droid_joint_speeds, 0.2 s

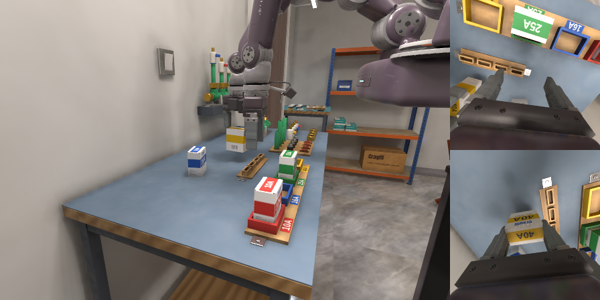R joints -14 48 22 79 0 31 -71, 497 -78 959, 0 0 -100, -100 8 0, 65. L joints -21 46 7 114 1 13 25, 391 60 965, -1 0 -100, -9 100 0, 84. Torso joints 846. Base. Camera 209 671 1121, 39 -88 -28, -91 -41 0

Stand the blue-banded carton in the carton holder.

[0.13, -0.75, 0.45, 0.96, 0.01, -0.64, 1.68, 0.33, 0.35, 0.49, -0.32, -1.00, -0.01, 0.82, -0.08, 0.10, 0.000, 0.000, 0.000, 0.00]
